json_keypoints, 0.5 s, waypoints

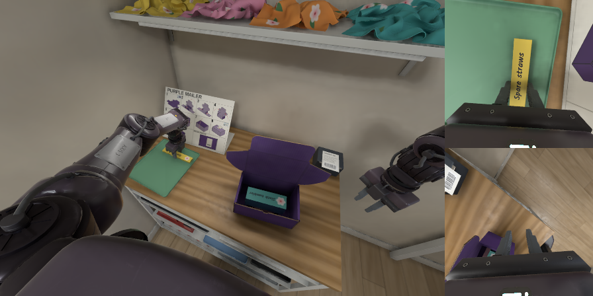R 528 -281 219, 0 0 -100, -73 -69 0, 30. L 563 524 20, 0 17 -99, 100 -3 0, 34. Base. Camera 129 35 730, 61 29 -74, 43 -90 0
{"right": {"points": [528.5, -281.0, 338.5, 546.2, -263.4, 218.5, 509.9, -297.7, 218.5]}, "left": {"points": [562.0, 503.2, 138.4, 589.5, 522.8, 20.1, 535.7, 524.3, 20.2]}, "base": [0.0, 0.0, 0.000]}

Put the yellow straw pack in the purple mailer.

{"right": {"points": [528.6, -281.0, 338.4, 546.4, -263.4, 218.5, 510.1, -297.7, 218.4]}, "left": {"points": [554.9, 494.2, 171.0, 580.7, 513.7, 52.7, 530.3, 515.2, 52.7]}, "base": [0.1, -0.1, 0.000]}
